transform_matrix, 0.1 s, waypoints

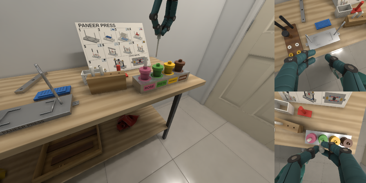R 513 -304 238, 15 2 -99, 15 -99 0, 3, tips 0 -10 144, 12 10 146, -12 9 145. L 437 250 233, 37 -16 -91, -40 -92 -1, 24, tips 0 21 145, 12 -20 147, -12 -20 146. Base. Head -27 36. Camera 186 -41 254, 72 -37 -59, -46 -89 0
right matrix: 0.976 0.155 0.150 0.513 0.153 -0.988 0.022 -0.304 0.152 0.001 -0.988 0.238; gripper: 0.003; thumb: 0.000 -0.010 0.144; index: 0.012 0.010 0.146; middle: -0.012 0.009 0.145
left matrix: 0.836 -0.402 0.373 0.437 -0.369 -0.916 -0.158 0.250 0.405 -0.006 -0.914 0.233; gripper: 0.024; thumb: 0.000 0.021 0.145; index: 0.012 -0.020 0.147; middle: -0.012 -0.020 0.146
base: 0.000 0.000 0.000
head: -0.479 0.629

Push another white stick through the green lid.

right matrix: 0.983 0.105 0.153 0.509 0.104 -0.994 0.012 -0.319 0.153 0.004 -0.988 0.226; gripper: 0.000; thumb: 0.000 -0.003 0.141; index: 0.012 0.003 0.143; middle: -0.012 0.004 0.143
left matrix: 0.837 -0.401 0.373 0.437 -0.370 -0.916 -0.157 0.250 0.404 -0.006 -0.915 0.233; gripper: 0.023; thumb: 0.000 0.020 0.145
head: -0.469 0.629
